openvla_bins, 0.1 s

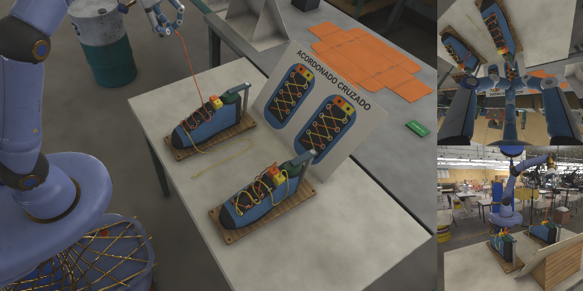R -129 -334 846, 45 59 67, 40 -80 44, 0, tips 0 -9 133, 8 5 133, -5 3 131. Base. Camera 856, 0 -61 -79

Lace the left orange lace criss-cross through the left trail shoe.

127 127 127 128 125 125 0 128 128 128 128 128 128 128 128 128 128 128 128
